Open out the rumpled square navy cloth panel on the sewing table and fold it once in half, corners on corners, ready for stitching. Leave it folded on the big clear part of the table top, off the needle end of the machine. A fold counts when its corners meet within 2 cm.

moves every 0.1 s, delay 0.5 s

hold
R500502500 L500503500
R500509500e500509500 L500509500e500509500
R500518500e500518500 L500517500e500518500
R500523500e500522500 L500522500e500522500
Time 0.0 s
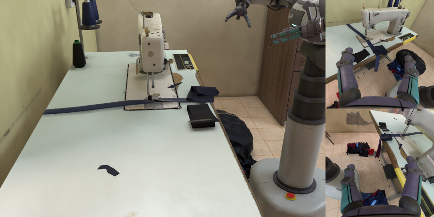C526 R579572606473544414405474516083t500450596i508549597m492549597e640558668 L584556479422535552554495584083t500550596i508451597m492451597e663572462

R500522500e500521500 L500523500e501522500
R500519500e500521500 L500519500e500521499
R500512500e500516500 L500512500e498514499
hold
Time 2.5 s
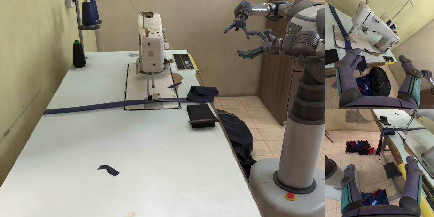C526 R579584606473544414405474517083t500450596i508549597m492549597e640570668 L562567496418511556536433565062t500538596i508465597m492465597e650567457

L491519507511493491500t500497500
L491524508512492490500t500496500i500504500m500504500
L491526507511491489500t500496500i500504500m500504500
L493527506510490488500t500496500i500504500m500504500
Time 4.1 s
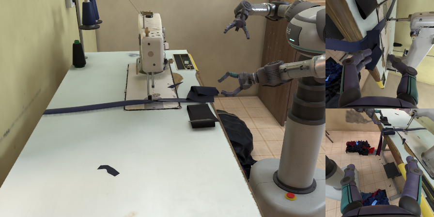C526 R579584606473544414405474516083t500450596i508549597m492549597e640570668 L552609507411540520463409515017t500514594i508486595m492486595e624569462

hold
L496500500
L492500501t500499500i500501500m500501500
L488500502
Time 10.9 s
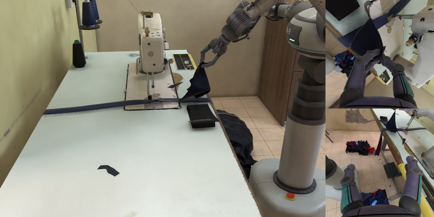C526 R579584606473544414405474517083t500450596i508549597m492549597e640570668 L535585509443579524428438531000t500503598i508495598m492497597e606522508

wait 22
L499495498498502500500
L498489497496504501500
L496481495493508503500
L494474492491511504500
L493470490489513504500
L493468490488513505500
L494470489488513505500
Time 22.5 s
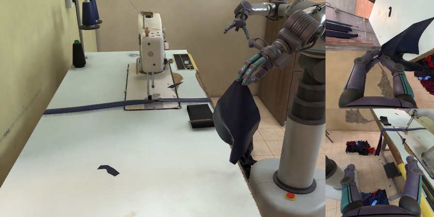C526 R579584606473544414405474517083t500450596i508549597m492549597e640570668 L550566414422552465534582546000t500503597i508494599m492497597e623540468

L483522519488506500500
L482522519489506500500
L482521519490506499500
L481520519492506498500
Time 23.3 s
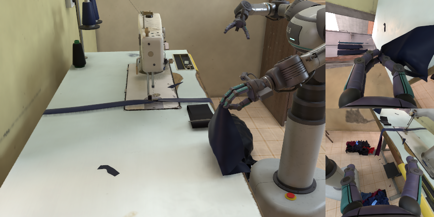C526 R579584606473544414405474516083t500450596i508549597m492549597e640570668 L539585426411537473533593516000t500503597i508494599m492497597e625554462

L481516519499505498500
L482516519499503500500
L483515519498503501500
L484515518497503503500
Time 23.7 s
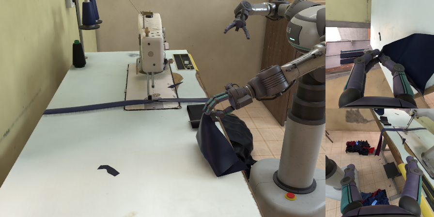C526 R579584606473544414405474517083t500450596i508549597m492549597e640570668 L530593434411539478539592507000t500503597i508494599m492497597e617560466

L485514518497502505500
L487514517497501505500
L488513515498501504500
L491510511498501503500
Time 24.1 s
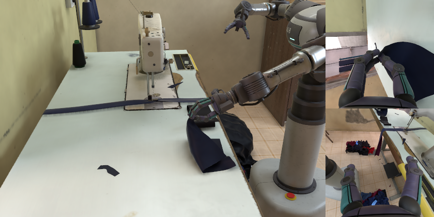C526 R579584606473544414405474517083t500450596i508549597m492549597e640570668 L522600443410540483540592503000t500503597i508494598m492497597e609567472

L494507508499501503500
hold
hold
L500499500
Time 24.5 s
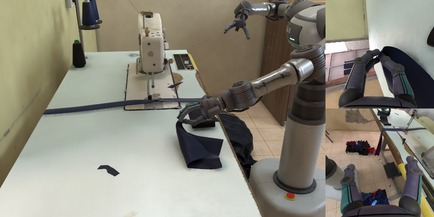C526 R579584606473544414405474517083t500450596i508549597m492549597e640570668 L515606450407533484534594498000t500503597i508495598m492497597e604576479

hold
hold
L500499500498501499500
L501499500496502498500
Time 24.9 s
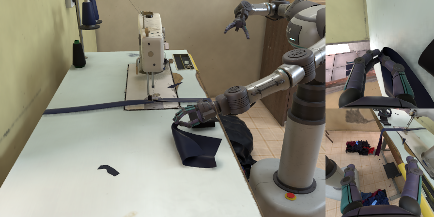C526 R579584606473544414405474517083t500450596i508549597m492549597e640570668 L514608452406531484532595497000t500503597i508495598m492497597e602579483

L501498501493504497500
L500497502489506496500
L500497502487507495500
L501497502487508494500
L501496501487508494500
L500496502486508495500
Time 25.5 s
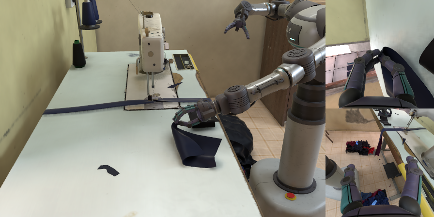C526 R579584606473544414405474517083t500450596i508549597m492549597e640570668 L514608452406532485533594492000t500503597i508495598m492497597e602578482

L500496502486508495500
L501497502486508494500
L500497502486508494500
L500498502489507495500
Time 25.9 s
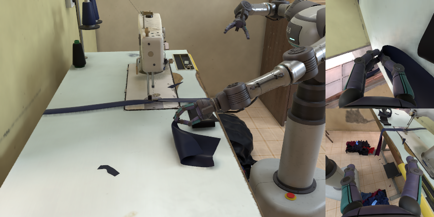C526 R579584606473544414405474517083t500450596i508549597m492549597e640570668 L514607453408537489539587471000t500503597i508495598m492497597e602576481

L500501503497502497500
L500504504505496498500
L500505503507495499500
L499503502506497500500
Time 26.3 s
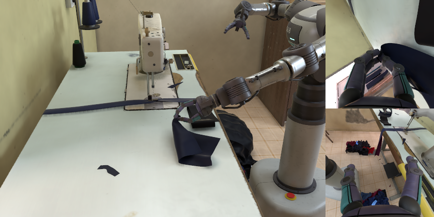C526 R579584606473544414405474517083t500450596i508549597m492549597e640570668 L514606454410543491541575449000t500503597i508495598m492497597e601574482

hold
L500500500501499500500
hold
hold
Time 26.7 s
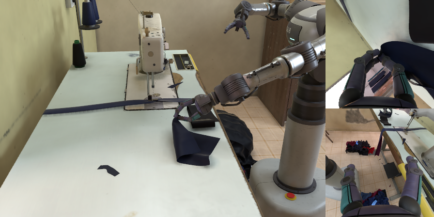C526 R579584606473544414405474517083t500450596i508549597m492549597e640570668 L514607455412547491544573447000t500503597i508495598m492497597e600573482

hold
L502497498501499500500
L504493496504497500500
L507487493507495499500
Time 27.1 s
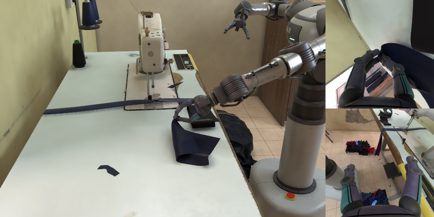C526 R579584606473544414405474517083t500450596i508549597m492549597e640570668 L514607455412547491545575451000t500503597i508495598m492497597e600574483

L510483490510493499500
L513481487512491498500
L514480485513491498500
L517482485513492498500
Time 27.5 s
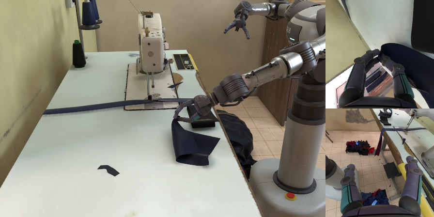C526 R579584606473544414405474517083t500450596i508549597m492549597e640570668 L514606455412547491546575453000t500503597i508495598m492497597e601571481

L520486485513494497500
L522492486512497497500
L523498487510500497500
L522505490509503498500
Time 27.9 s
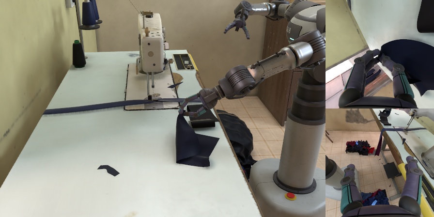C526 R579584606473544414405474517083t500450596i508549597m492549597e640570668 L520598449415551488552581473000t500503597i508495598m492497597e606561475

L519510495507504499500
L515514498505504500500
L512516500504504500500
L510517502503503500500
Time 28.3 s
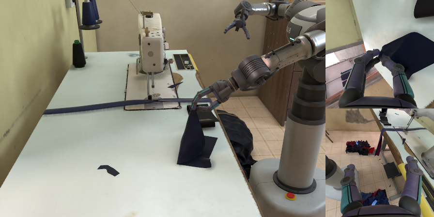C526 R579584606473544414405474517083t500450596i508549597m492549597e640570668 L528594444417556492556582490000t500503597i508495598m492497597e613556469

L508516503502503501500
L505511502
L504507501501502500500
hold
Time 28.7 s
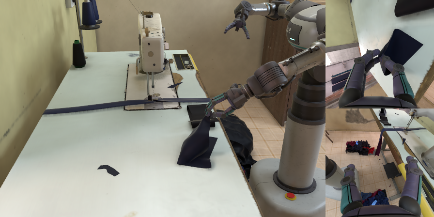C526 R579584606473544414405474517083t500450596i508549597m492549597e640570668 L536599442418557502556582495000t500503597i508495598m492497597e619559464

hold
L500500500
hold
L500499499
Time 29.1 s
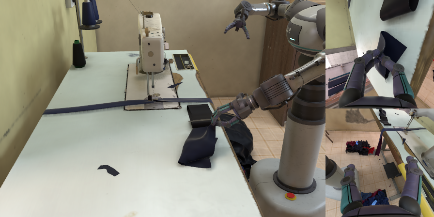C526 R579584606473544414405474517083t500450596i508549597m492549597e640570668 L538605443417556507556583495000t500503597i508495598m492497597e621563463

L500495498500499500500
L499489497500497500500
L498479494500495501500
L498470491501494501500
L498464489501493501500
L497462488501493501500
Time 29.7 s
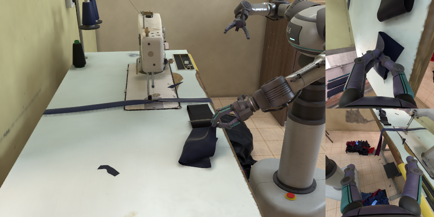C526 R579584606473544414405474517083t500450596i508549597m492549597e640570668 L539605443418556508556583495000t500503597i508495598m492497597e621562463

L497461488501492502500
L499462487502492502500
L503464484503491502500
L506466480504490503500
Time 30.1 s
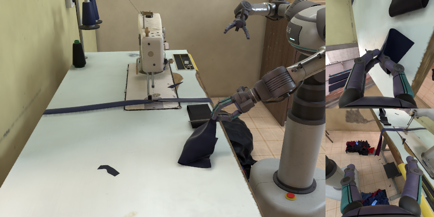C526 R579584606473544414405474517083t500450596i508549597m492549597e640570668 L538595440417555502555583500000t500503597i508495598m492497597e622556463

L511470476505489505500
L515475474507489506500
L517480474508489506500
L517483476507490506500
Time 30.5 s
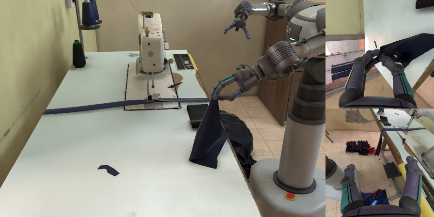C526 R579584606473544414405474517083t500450596i508549597m492549597e640570668 L538579434416553493553585508000t500503597i508495598m492497597e622548465

L513487482505493505500
L509492488503496503500
L504497494502498501500
hold
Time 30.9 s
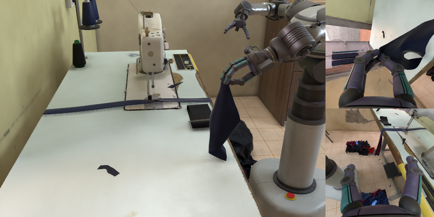C526 R579584606473544414405474517083t500450596i508549597m492549597e640570668 L543566424414548484544587524000t500503597i508495598m492497597e625546464

hold
hold
hold
hold
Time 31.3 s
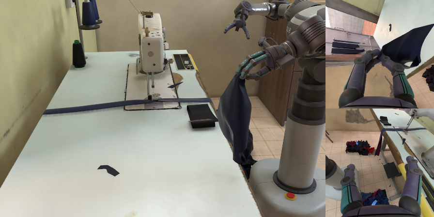C526 R579584606473544414405474517083t500450596i508549597m492549597e640570668 L548562417413544479536587533000t500503597i508495598m492498597e626546463

hold
hold
hold
hold
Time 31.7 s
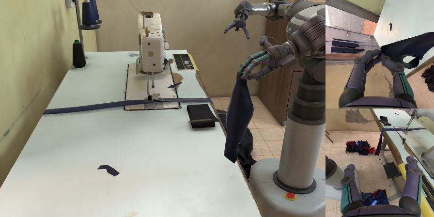C526 R579584606473544414405474517083t500450596i508549597m492549597e640570668 L548562417413544479536587534000t500503597i508495598m492498597e626546464

hold
hold
hold
hold
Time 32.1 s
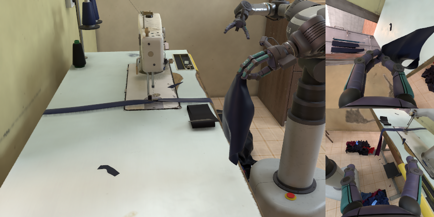C526 R579584606473544414405474517083t500450596i508549597m492549597e640570668 L548562417413544479536587534000t500503597i508495598m492498597e626546464

hold
hold
hold
hold
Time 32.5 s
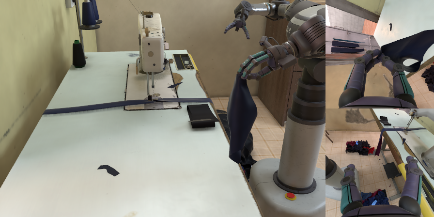C526 R579584606473544414405474517083t500450596i508549597m492549597e640570668 L548562417413544479536587534000t500503597i508495598m492498597e626546464

hold
hold
hold
hold
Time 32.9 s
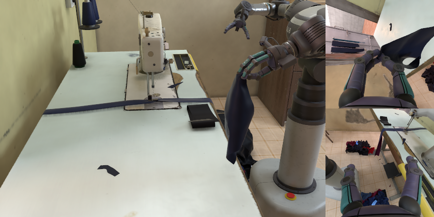C526 R579584606473544414405474517083t500450596i508549597m492549597e640570668 L548562417413544479536587534000t500503597i508495598m492498597e626546464

hold
hold
hold
hold
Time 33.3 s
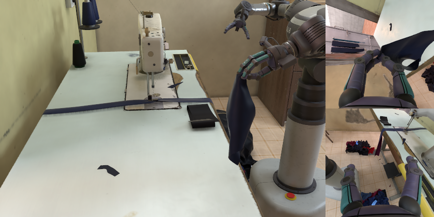C526 R579584606473544414405474517083t500450596i508549597m492549597e640570668 L548562417413544479536587534000t500503597i508495598m492498597e626546464

hold
hold
hold
hold
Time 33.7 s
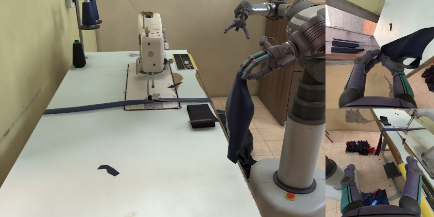C526 R579584606473544414405474517083t500450596i508549597m492549597e640570668 L548562417413544479536587534000t500503597i508495598m492498597e626546464

hold
hold
hold
hold
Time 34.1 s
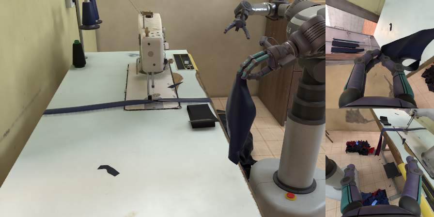C526 R579584606473544414405474517083t500450596i508549597m492549597e640570668 L548562417413544479536587534000t500503597i508495598m492498597e626546464

hold
hold
hold
hold
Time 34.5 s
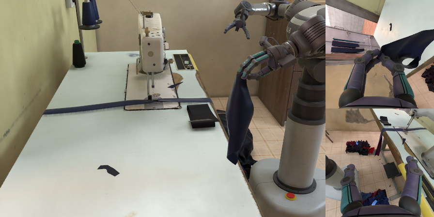C526 R579584606473544414405474517083t500450596i508549597m492549597e640570668 L548562417413544479536587534000t500503597i508495598m492498597e626546464

hold
hold
hold
hold
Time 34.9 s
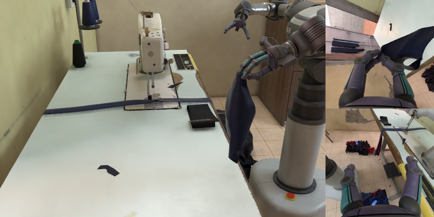C526 R579584606473544414405474517083t500450596i508549597m492549597e640570668 L548562417413544479536587534000t500503597i508495598m492498597e626546464

hold
hold
hold
hold
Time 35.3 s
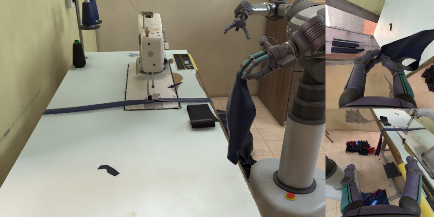C526 R579584606473544414405474517083t500450596i508549597m492549597e640570668 L548562417413544479536587534000t500503597i508495598m492498597e626546464

hold
hold
hold
hold
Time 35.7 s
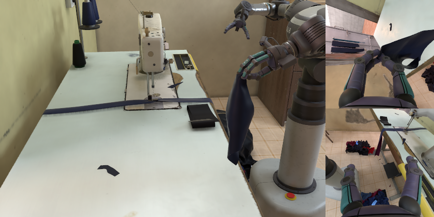C526 R579584606473544414405474517083t500450596i508549597m492549597e640570668 L548562417413544479536587534000t500503597i508495598m492498597e626546464

hold
hold
hold
hold
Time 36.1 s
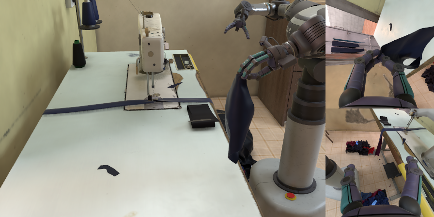C526 R579584606473544414405474517083t500450596i508549597m492549597e640570668 L548562417413544479536587534000t500503597i508495598m492498597e626546464

hold
hold
hold
hold
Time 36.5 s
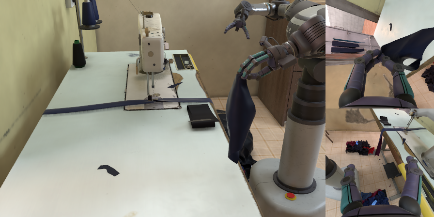C526 R579584606473544414405474517083t500450596i508549597m492549597e640570668 L548562417413544479536587534000t500503597i508495598m492498597e626546464

hold
hold
hold
hold
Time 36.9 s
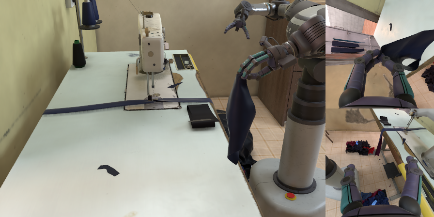C526 R579584606473544414405474517083t500450596i508549597m492549597e640570668 L548562417413544479536587534000t500503597i508495598m492498597e626546464

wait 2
L499501502501499500500
L497503504502498500500
L494507507505497501500
L492511509507495501500
L491514509509494502500
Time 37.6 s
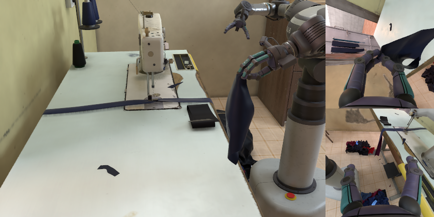C526 R579584606473544414405474517083t500450596i508549597m492549597e640570668 L548562417413544479536587534000t500503597i508495598m492498597e626546464

L491517507510492504500
L493520503510491506500
L494520498508490507500
L494519494505490507500
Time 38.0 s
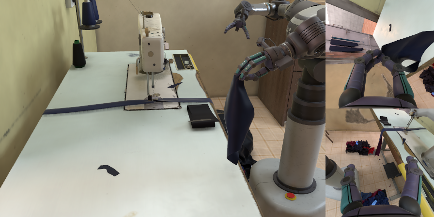C526 R579584606473544414405474517083t500450596i508549597m492549597e640570668 L546564419413544478533585540000t500503597i508495598m492498597e626546464

L493518491502492507500
L494516489501493506500
L495515490500493506500
L496511493500495504500
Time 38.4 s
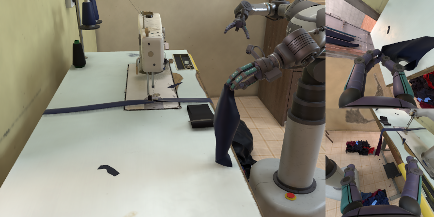C526 R579584606473544414405474517083t500450596i508549597m492549597e640570668 L542572421413542473522581555000t500503597i508495598m492498597e625548464

L498507495500497502500
hold
hold
hold
